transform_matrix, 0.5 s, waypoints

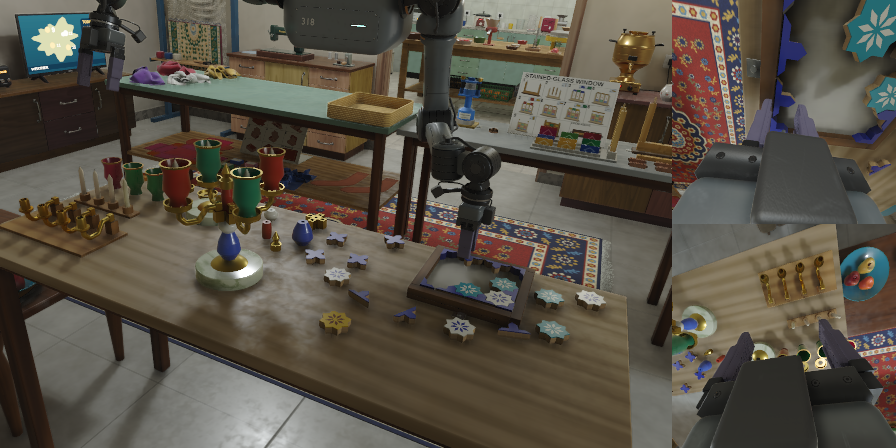R 405 -472 357, 31 -3 -95, -19 -98 -3, 94. L 265 419 51, 0 0 -100, 99 -15 0, 34. Base. Camera 1406 461 605, -86 -28 -42, -33 94 6
right matrix: 0.932 -0.190 0.308 0.405 -0.189 -0.981 -0.032 -0.472 0.308 -0.029 -0.951 0.357; gripper: 0.094
left matrix: 0.155 0.988 -0.002 0.265 0.988 -0.155 0.004 0.419 0.004 -0.002 -1.000 0.051; gripper: 0.034
base: 0.000 0.000 0.000

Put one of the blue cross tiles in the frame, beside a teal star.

right matrix: 0.934 -0.192 0.302 0.404 -0.189 -0.981 -0.039 -0.473 0.304 -0.021 -0.953 0.358
left matrix: 0.623 0.783 0.001 0.243 0.783 -0.623 -0.001 0.327 0.000 0.001 -1.000 0.056; gripper: 0.055
